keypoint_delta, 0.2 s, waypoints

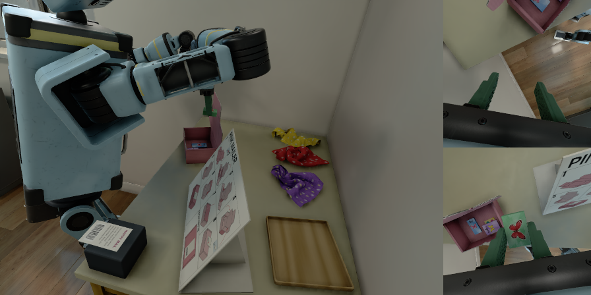R -22 358 873, 12 99 0, 0 0 -100, 33. L -152 384 1254, -2 100 -2, -79 -2 -61, 58. Base. Camera 652, 3 51 86, 100 -7 0

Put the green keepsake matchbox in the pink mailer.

R466530537491499498504499508 L500499500500500500500500500 B500500500
